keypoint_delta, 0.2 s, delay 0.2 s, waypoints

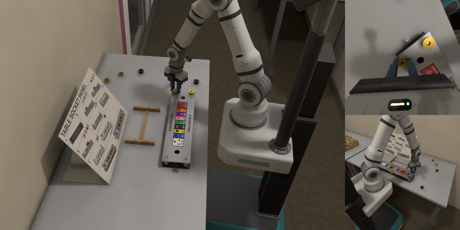R 32 1084 1354, 0 100 0, 76 0 -64, 25. Base. Camera 1145, 1 68 73, 100 -1 0

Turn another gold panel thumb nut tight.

R500500500539499511459499489 B500500500
